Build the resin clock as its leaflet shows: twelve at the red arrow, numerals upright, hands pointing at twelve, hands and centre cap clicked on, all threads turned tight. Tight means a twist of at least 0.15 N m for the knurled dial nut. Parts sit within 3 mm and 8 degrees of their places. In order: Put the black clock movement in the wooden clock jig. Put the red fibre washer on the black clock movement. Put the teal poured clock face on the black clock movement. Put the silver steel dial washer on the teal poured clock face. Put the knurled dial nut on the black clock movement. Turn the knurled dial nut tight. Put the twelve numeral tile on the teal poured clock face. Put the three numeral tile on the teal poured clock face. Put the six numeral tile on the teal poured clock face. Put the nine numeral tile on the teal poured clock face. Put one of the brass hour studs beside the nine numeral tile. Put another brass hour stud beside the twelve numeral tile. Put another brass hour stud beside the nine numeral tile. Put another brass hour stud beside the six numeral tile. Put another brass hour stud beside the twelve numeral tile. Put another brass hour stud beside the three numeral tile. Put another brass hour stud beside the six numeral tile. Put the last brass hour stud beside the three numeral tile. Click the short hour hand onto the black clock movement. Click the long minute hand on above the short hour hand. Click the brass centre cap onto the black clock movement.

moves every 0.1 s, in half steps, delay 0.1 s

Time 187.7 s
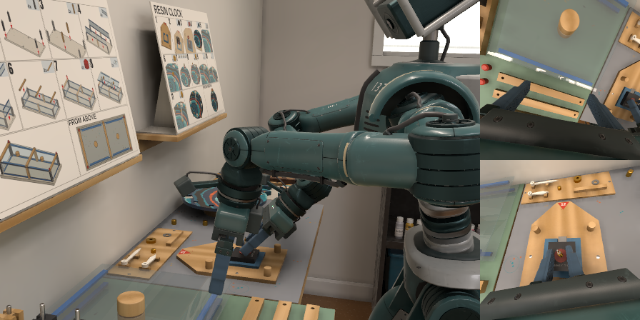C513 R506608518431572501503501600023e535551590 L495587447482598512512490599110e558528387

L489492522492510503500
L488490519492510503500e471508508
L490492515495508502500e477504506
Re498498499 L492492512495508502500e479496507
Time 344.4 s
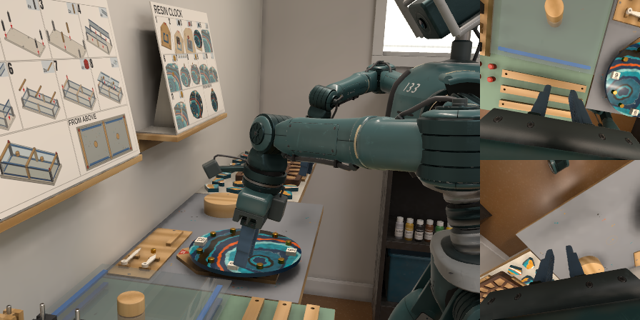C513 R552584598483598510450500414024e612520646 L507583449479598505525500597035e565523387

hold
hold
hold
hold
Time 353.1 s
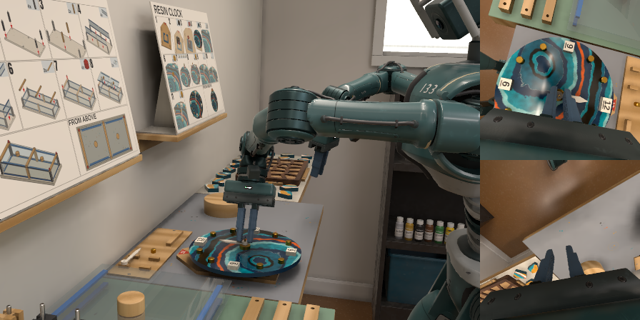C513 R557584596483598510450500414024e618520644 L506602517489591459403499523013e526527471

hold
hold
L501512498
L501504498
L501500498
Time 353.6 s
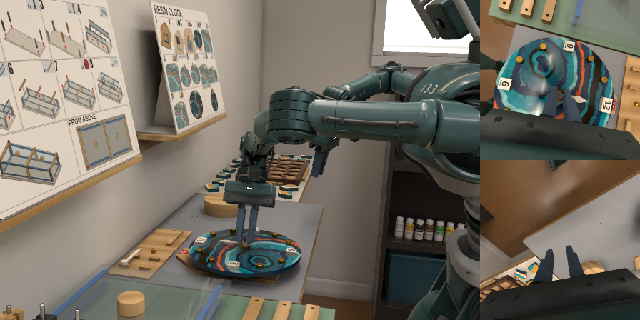C513 R557584596483598510450500414024e618520644 L506602517489591459403499523013e526527471

L500498500
hold
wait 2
L500498500500500500512
hold
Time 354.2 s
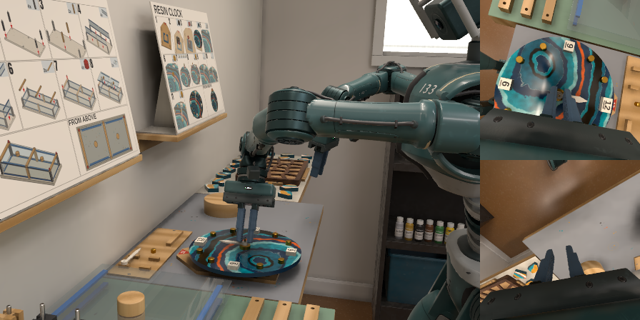C513 R557584596483598510450500414024e618520644 L506602517490591459403499523013e526527470

hold
hold
L499492497
L498480495e500480496
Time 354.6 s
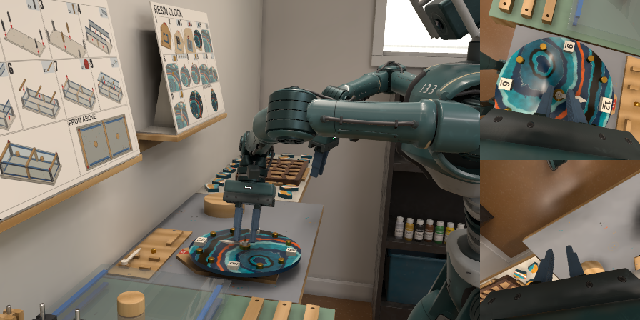C513 R557584596483598510450500414024e618520644 L506602517490591459403499523025e526526470

L487474482497514501500
L469478464495536502500
L443492463492558503500
L417508479491572505500
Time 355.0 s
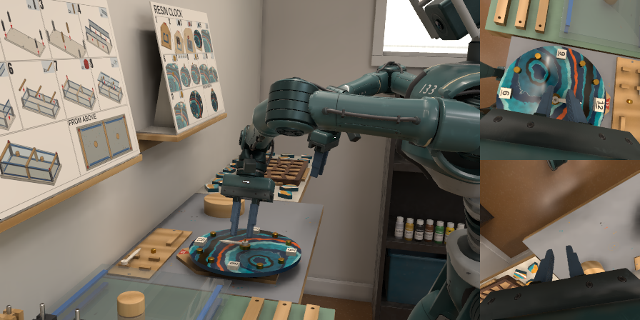C513 R557584596483598510450500414024e618520644 L503597513484590459406499534025e525522467

L401516498492578507500
L395518508492580507500
L393518509493580510500
L394518508495580511500
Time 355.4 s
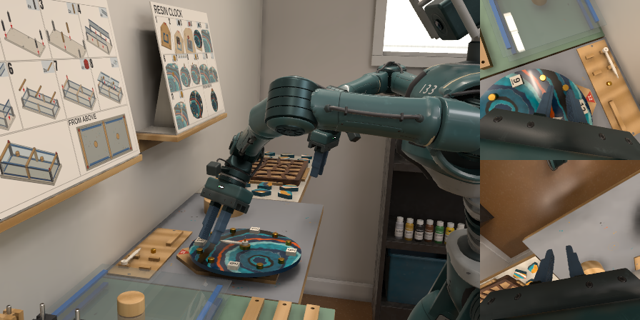C513 R557584596483598510450500414024e618520644 L481600512457586471444500583025e525522462

L386514500497578510500e498508468
L377508488499572511500
L374502480501566512500
L385502476502560510500
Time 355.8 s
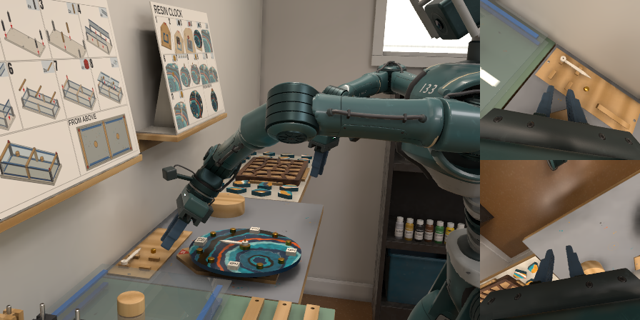C513 R557584596483598510450500414024e618520644 L459602511443582493489501599025e524524457

L410506480503546508500
L447516489502526505500
L478516496
L493510501502502501500
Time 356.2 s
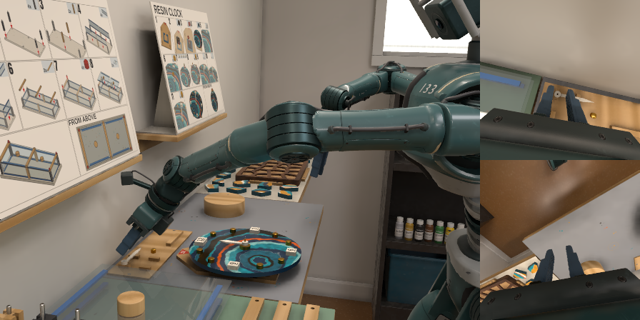C513 R557584596483598510450500414024e618520644 L440604507440579512522502598025e524531454

hold
hold
hold
hold
L500508500
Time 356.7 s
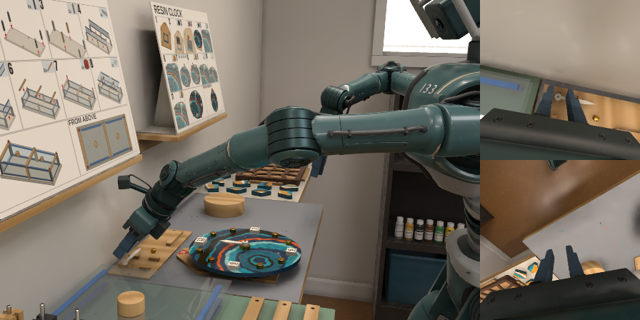C513 R557584596483598510450500414024e618520644 L439605507440579513523501597025e525533454

L502516501
L502520501
L500516500
L501512498
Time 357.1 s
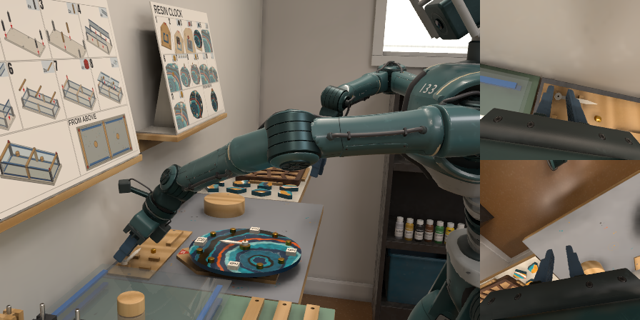C513 R557584596483598510450500414024e618520644 L440608507440579513523501597025e525535455

hold
hold
L500500500500500500475
hold
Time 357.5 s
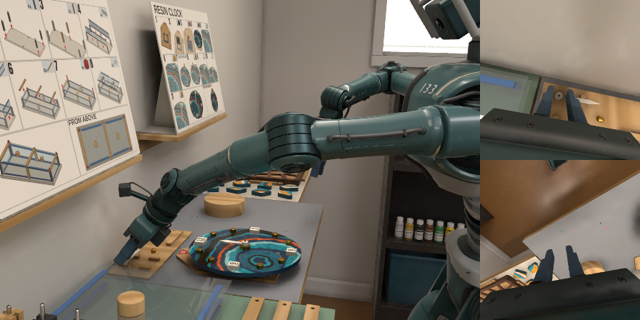C513 R557584596483598510450500414024e618520644 L440609507440579513523501597023e525535455

hold
hold
hold
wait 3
L504488500
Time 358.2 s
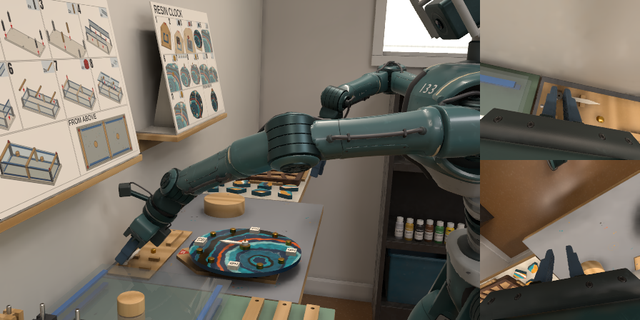C513 R557584596483598510450500414024e618520644 L440609507440579513523501597013e525535455

L513476502500498500500
L543470508500492500500
Re500498500 L576470513500486500500e500446473
L604472516500482500500e502446474
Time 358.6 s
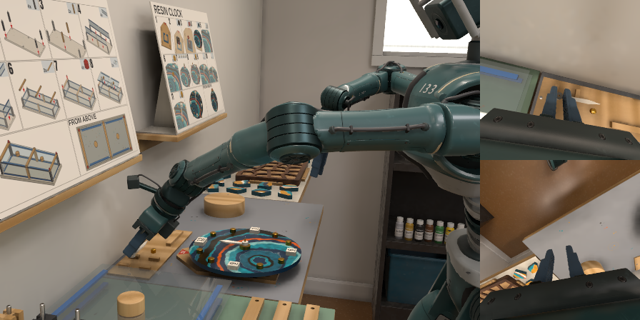C513 R557585596483598510450500414024e618520644 L448603509439578510518501598013e525528451

L614474518501474498500e503452490
L606480517501454498500
L587486509499434497500
L578488510499424497500
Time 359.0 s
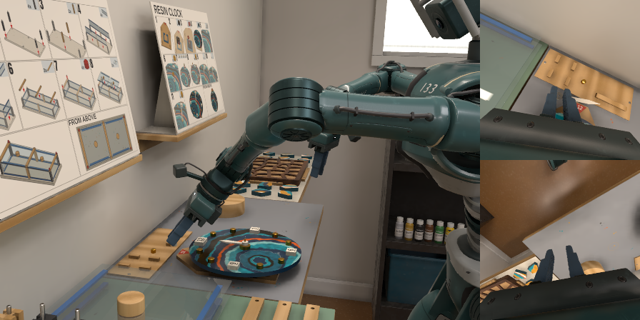C513 R557584596483598510450500414024e618520644 L468599511438578496493499600013e525521450

L578490510498420499500
L581490511498420499500
L583490512498420499500e507514577
L585492513498420499500e510512570
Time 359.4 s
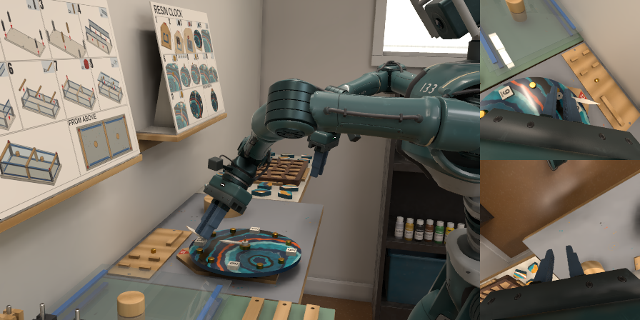C513 R557584596483598510450500414024e618519644 L485597513450579464440499580013e525523464

L584490515498420499500
L576490513500428500500
L565494512500440500500e509512536
L545500509500460500500e507502526
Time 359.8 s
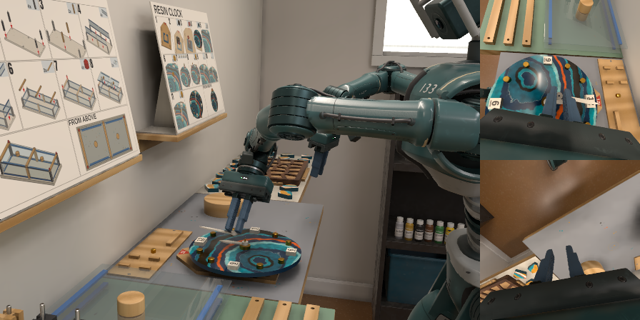C513 R557584596483598510450500414024e618520644 L501595516476579444407498538013e527526477

L524506505498478499500e506498519
L510506503500490500500e504496511
Le501496503
L500500500501500498500
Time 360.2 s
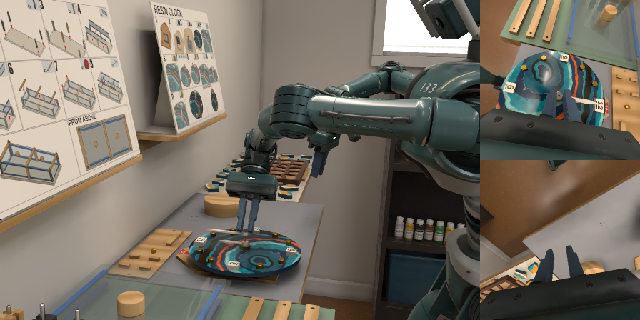C513 R557585596483598510450500414024e618519644 L506596517485579441403498523013e528526481

hold
hold
L500502500
L501504498
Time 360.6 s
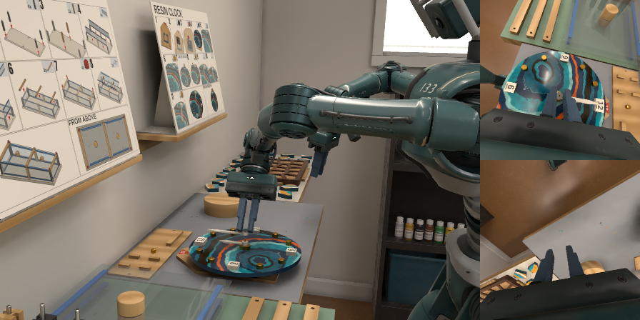C513 R557584596483598510450500414024e618519644 L506596517485579441403499523013e528526481

L501504498
L499508497
L499510497
L500512500
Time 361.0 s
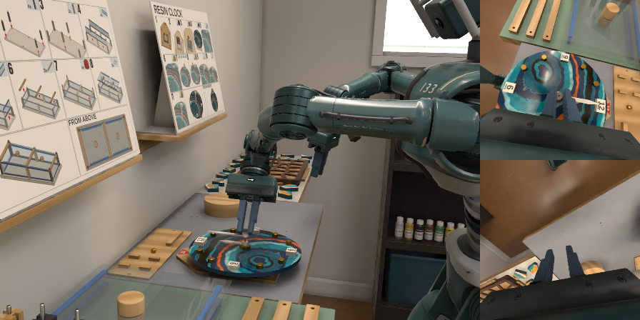C513 R557584596483598510450500414024e618519644 L506597517485579441403499523013e528527481

L502512501
L502512501
L500512500
hold
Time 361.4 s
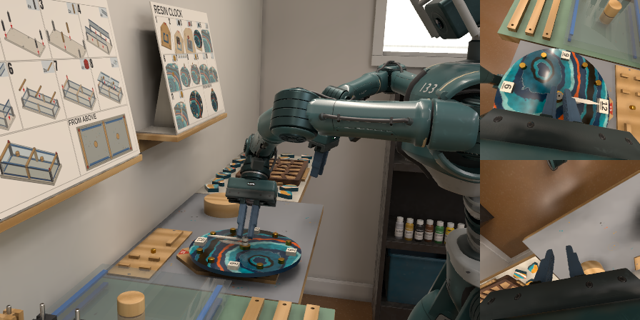C513 R557584596483598510450500414024e618519644 L506599517485579441403499523013e528528481

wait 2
L500508500
L500512500
L501518498
L501522498
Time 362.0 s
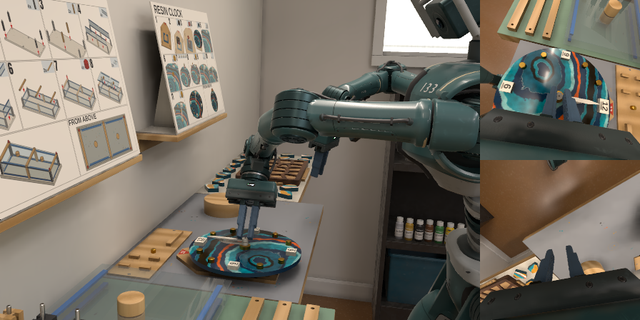C513 R557584596483598510450500414024e618519644 L506599517485579440403499523013e529528482

hold
L501520498
L501514498
L501506498
